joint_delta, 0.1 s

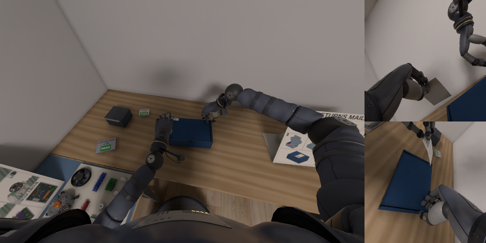R joints 68 42 -80 89 83 -61 -21, 551 -163 118, -9 -19 -98, 42 88 -21, 14, tips 15 32 124, 21 61 125, 4 61 125, -12 62 122, -27 63 110. L joints -6 13 -34 115 -75 -26 71, 513 53 181, 87 -11 -48, -46 18 -87, 0, tips 15 -43 123, 21 -54 125, 4 -53 124, -12 -50 122, -27 -51 109. Torso joints 759. Base. Head -1 52. Camera 125 -1 663, 61 -1 -79, -1 -100 0

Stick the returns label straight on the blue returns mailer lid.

R500499500499500500500499t500500500i500500500m500500500r500500500l500500500 L545465403450421415542500t501492497i500507498m500504498r500500500l499499500 B500500500
